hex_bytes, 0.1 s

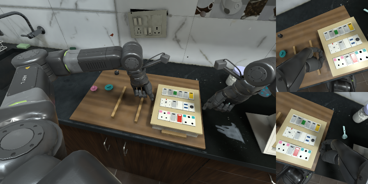R 270 436 297, -42 82 -40, 31 54 78, 0, tips 33 78 95, 29 110 122, 5 40 64, -10 38 59, -22 38 55. L 37 436 355, 18 82 -54, -8 -54 -84, 0, tips 33 -78 95, 29 -110 122, 6 -40 64, -10 -37 59, -22 -37 55. Base. Head 38 44. Camera 539, -1 72 70, 100 2 0

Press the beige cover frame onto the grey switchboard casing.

84B7F080A800800800FFF80080080080080080080080080080080080080080080084980F80C800800800FFF8008008007F47FE7FF800800800800800800800800800800800800800800
